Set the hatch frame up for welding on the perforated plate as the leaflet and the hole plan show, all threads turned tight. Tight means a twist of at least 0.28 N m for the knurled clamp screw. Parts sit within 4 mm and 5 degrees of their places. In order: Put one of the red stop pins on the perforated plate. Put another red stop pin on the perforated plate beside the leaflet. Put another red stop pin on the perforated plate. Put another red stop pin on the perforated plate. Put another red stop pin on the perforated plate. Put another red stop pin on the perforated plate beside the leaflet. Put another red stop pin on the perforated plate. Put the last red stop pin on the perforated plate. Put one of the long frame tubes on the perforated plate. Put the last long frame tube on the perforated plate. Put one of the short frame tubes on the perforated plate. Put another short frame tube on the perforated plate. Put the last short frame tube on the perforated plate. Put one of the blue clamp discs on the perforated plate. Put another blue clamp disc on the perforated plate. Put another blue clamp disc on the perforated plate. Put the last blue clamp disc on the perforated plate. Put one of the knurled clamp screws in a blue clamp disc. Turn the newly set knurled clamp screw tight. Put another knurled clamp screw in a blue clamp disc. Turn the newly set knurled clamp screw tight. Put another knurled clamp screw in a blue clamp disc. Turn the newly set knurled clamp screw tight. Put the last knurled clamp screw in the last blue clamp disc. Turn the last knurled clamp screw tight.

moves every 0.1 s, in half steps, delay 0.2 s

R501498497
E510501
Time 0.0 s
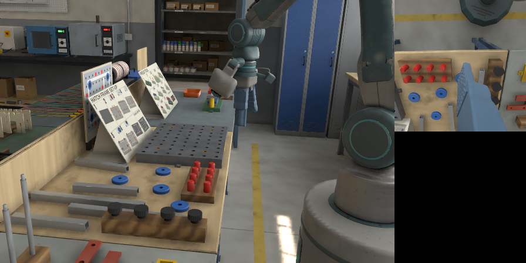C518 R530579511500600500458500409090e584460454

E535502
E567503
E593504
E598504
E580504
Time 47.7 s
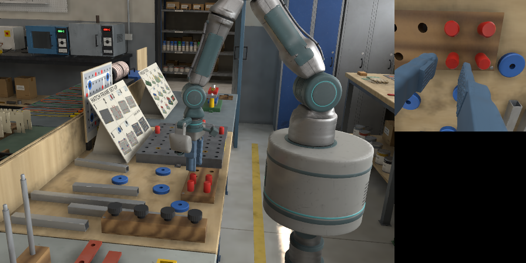C518 R495630544500600500462500408034e535479548

R501544502
R501546502
R503538503
R504526505500500500478
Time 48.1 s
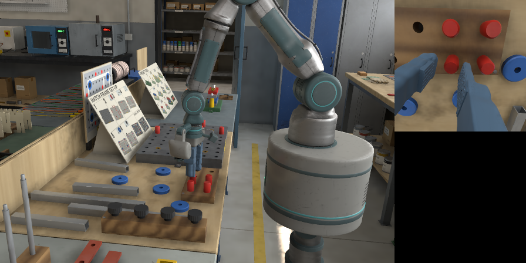C518 R494638544500600500462500408034e529484547

hold
hold
R503498501
R503494501
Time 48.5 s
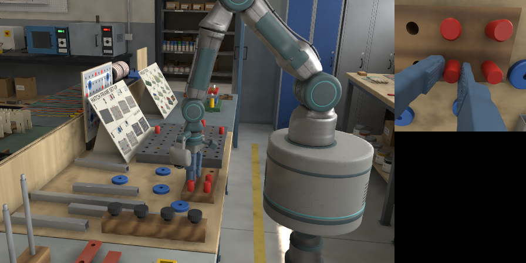C518 R495641545500600500462500408022e526487547

R503474501
R503448501
R500420506
R501404517
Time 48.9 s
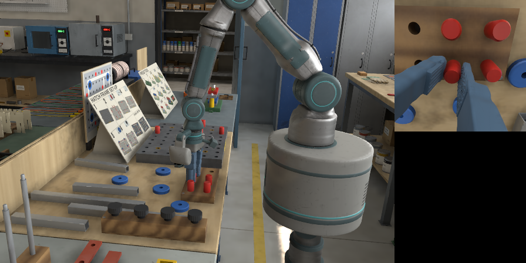C518 R495639545500600500462500408022e527486548

R494406550
R490422582
R484450614
R478472632
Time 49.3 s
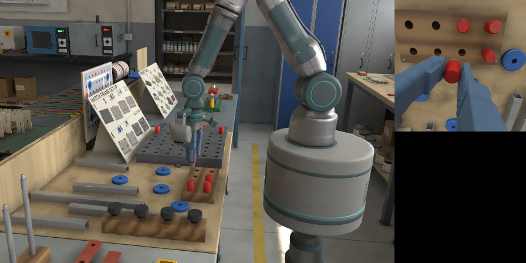C518 R494620553500600500462500407022e543474554

R478490643
R478496647
R481498648
R479498649
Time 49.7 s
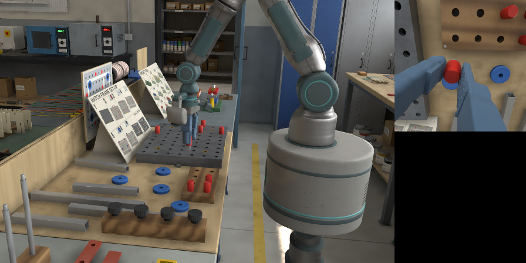C518 R490616577500600499462499408022e544474564

R479500649
R478500647503500501500
R478498647
R478498647
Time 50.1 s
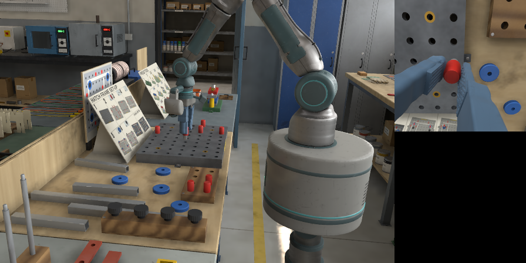C518 R484616610500600499462499408022e540480582

R478498647
R478500647
R477504645
R478512641
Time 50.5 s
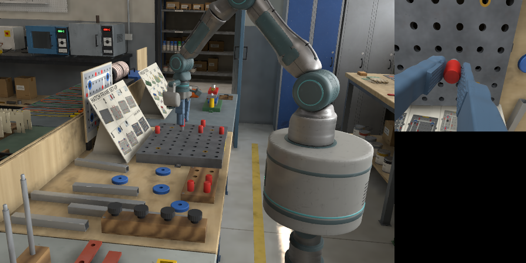C518 R480616639500600499462499408022e538488597

R482534624
R485554601
R491562562
R494552528
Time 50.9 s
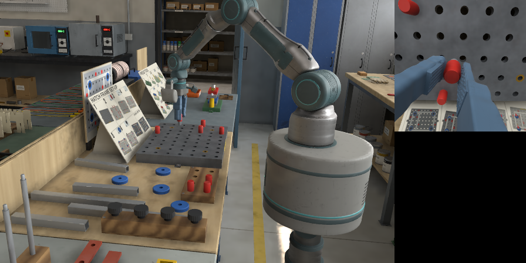C518 R476622664500600499462499408022e534503611

R497530503
R501512497
hold
hold
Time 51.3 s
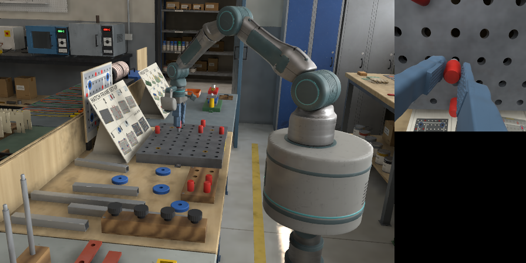C518 R475629668500600500462500408022e532509615

hold
hold
R500496496
R500496494
hold
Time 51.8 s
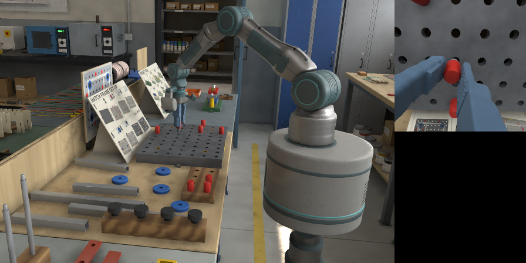C518 R476630668500600500462500408022e532509615

hold
R500496496
hold
hold
R499506498
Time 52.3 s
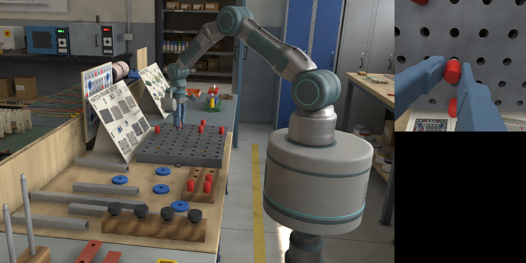C518 R475630667500600500462500408022e532509614

R499516498
R499526498
R501526497
R501524497
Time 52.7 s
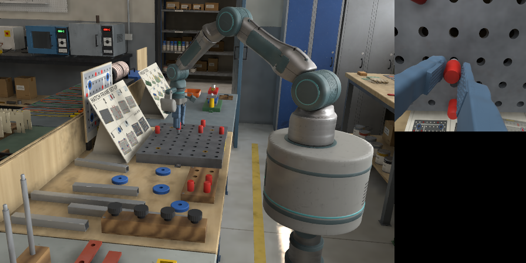C518 R475631667500600500462500408022e531510615

R501520497
R501512497
hold
hold
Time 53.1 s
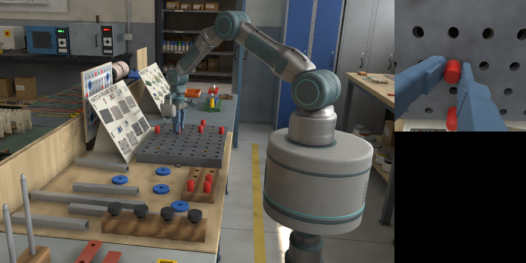C518 R475637668500600500462500408022e530514616

R501498497500500500510
R501498497500500500509
hold
hold
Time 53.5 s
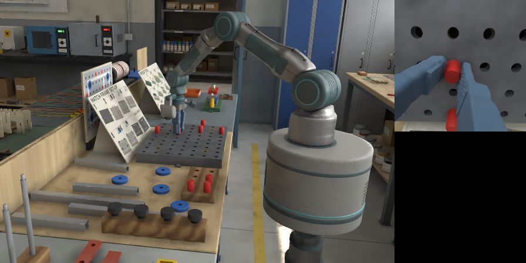C518 R475638668500600500462500408027e530514616

R501496497
R500494496
R500480494
R500460494
R504448488
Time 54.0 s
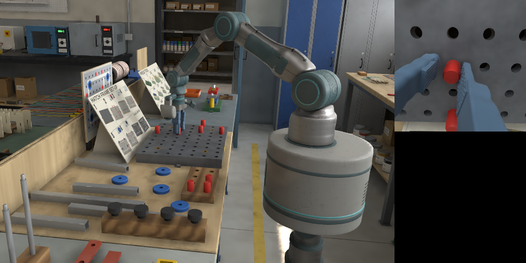C518 R475637667500600500462500408031e530513616

R507450475
R515460446500500500503
R524472410
R533484381
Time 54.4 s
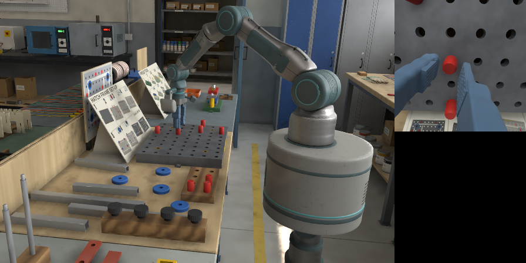C518 R475628664499600501462500408031e533505611

R537490364
R538494359
R539498359
R539498359
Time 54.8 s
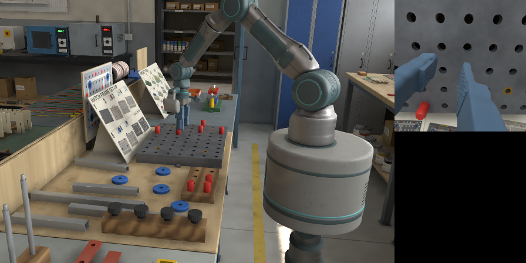C518 R482626641499600501462501408034e536491599

R539498357
R539498357
R538498357
R539498359
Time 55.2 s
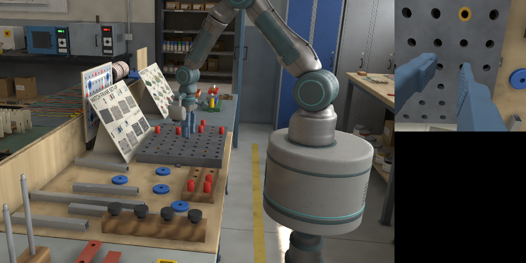C518 R488626616499600501462501408034e537484588

R539498359
R539498359
R539498359
R537500359
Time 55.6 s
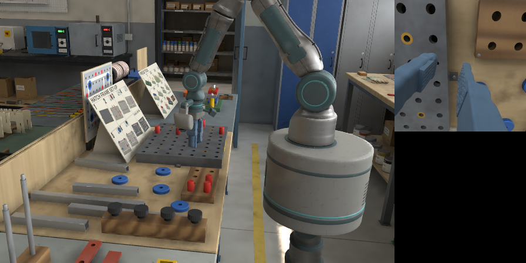C518 R497626585499600501462501408034e540477569

R537500359
R535502369
R531504386
R524510417
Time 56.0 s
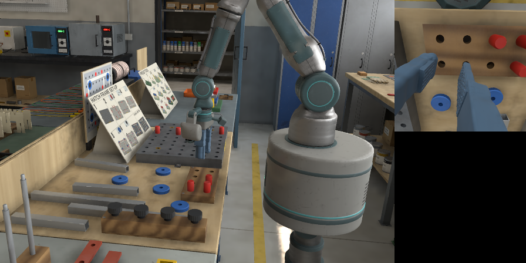C518 R504626557499600502462501408034e542474553

R514516451
R505516481
hold
hold
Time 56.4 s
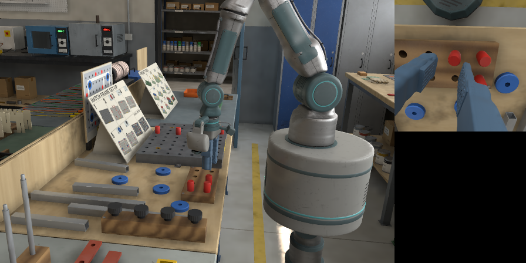C518 R508629542499600501462501408034e540476546

hold
hold
hold
hold
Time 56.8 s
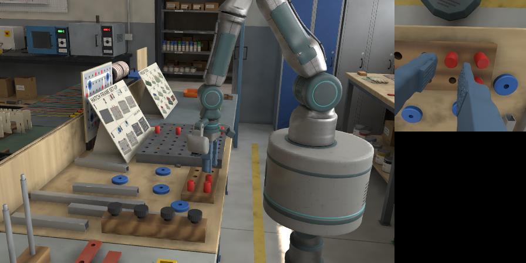C518 R508630542500600500462500408034e540476546

R502498504
hold
hold
hold
R503512501
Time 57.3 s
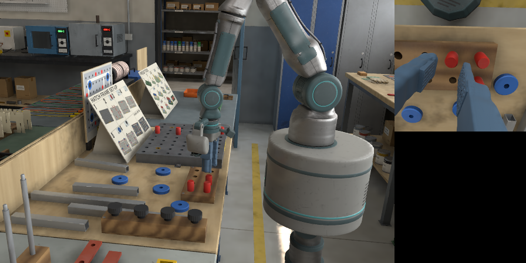C518 R508630542500600500462500408034e540476546

R503528503
R503544503
R503546501
R505540502
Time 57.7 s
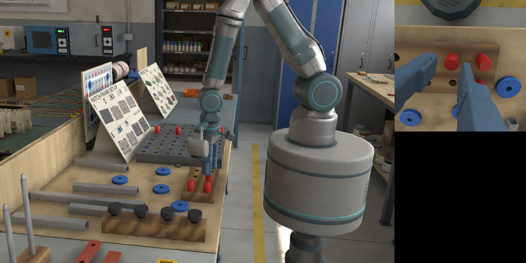C518 R508635542500600500462500408034e535479546

R506526504500500500478
R506512504
R503502503
hold
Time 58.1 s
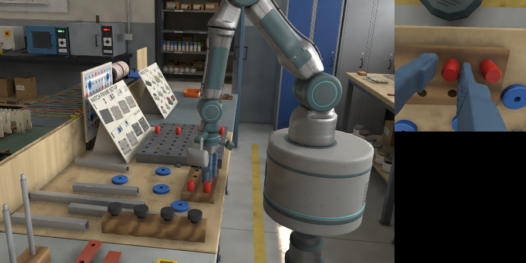C518 R508641543500600500462500408023e529484545

R503494501
R503476501
R501456502
R499440507
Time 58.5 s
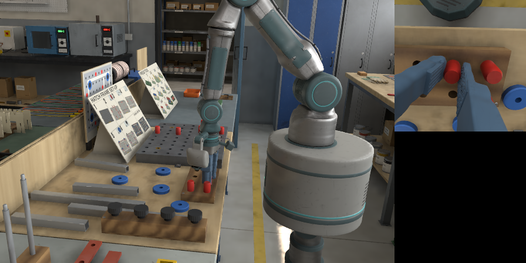C518 R508640543500600500462500408022e530483546

R493438516
R475450545
R457466574
R441480600
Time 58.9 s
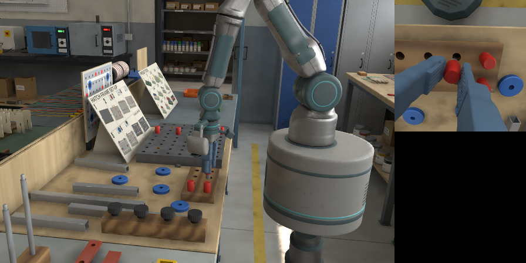C518 R506629546500600500462500407022e540476549

R437488610
R434494618
R433498620
R433498620
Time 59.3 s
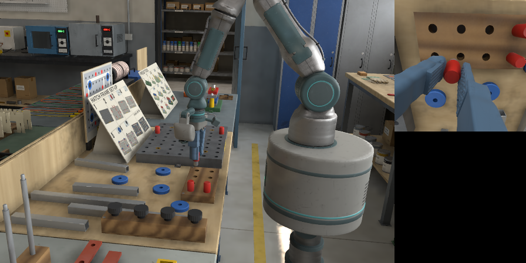C518 R494627567500600499462499408022e537478562

R432498619
R432498619
R430498619
R430498619
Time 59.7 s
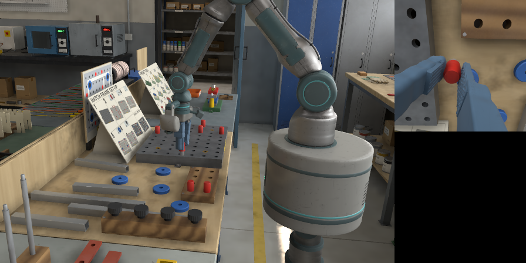C518 R480626591500600499462500408022e532484575

R430498619
R432498619
R432498619
R431498617
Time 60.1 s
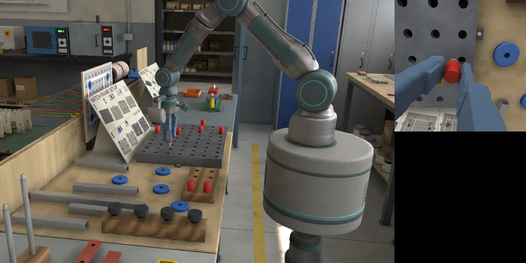C518 R466626615500600499462500408022e526494587

R432500614
R438502603
R449506586
R467510557
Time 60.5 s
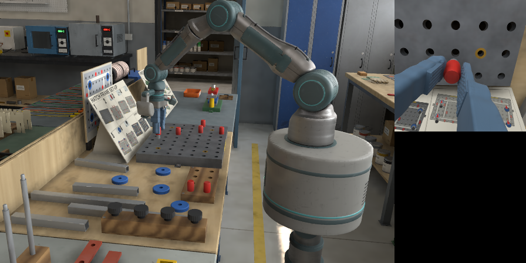C518 R452627638501600499462500408022e520508598

R482514529
hold
R500502500
hold
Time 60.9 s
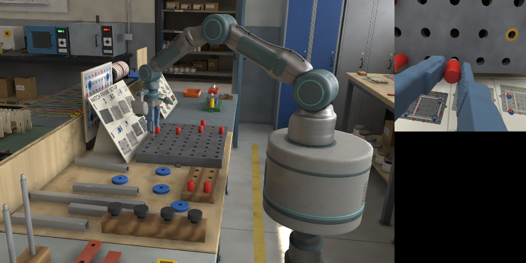C518 R447629646500600500462500408022e518517603

hold
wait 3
R500496496
hold
hold
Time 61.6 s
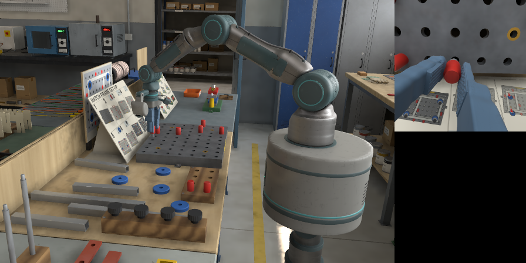C518 R447629646500600500462500408022e518516602

hold
R502506499
R502518499498500501500
R501526497
R501524497
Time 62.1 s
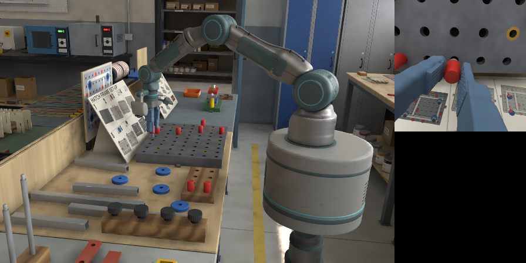C518 R447630646500600500462500408022e517518603

R501524497
R502522499
R502512499
hold
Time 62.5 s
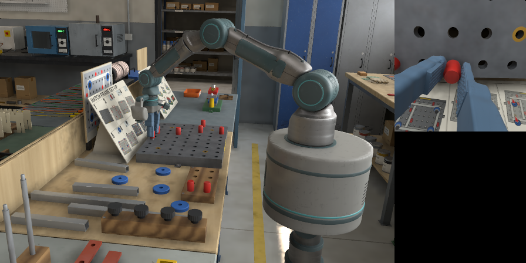C518 R447636646500600499462499408022e516521604

hold
R501498497500500500510
R501498497500500500509
hold
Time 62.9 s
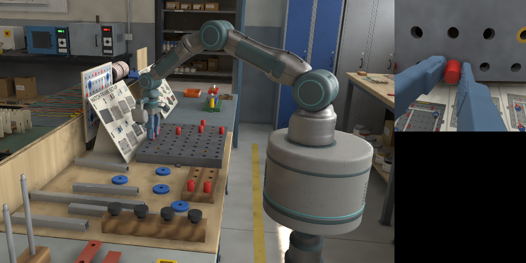C518 R447637646500600499462499408022e516522604

hold
R503496497
R502494495
R500482496
R501462497
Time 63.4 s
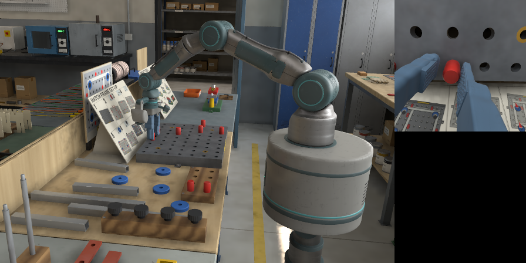C518 R447637645500600499462499408031e516521604

R505448491
R512448478
R526460448500500500503
R543472415
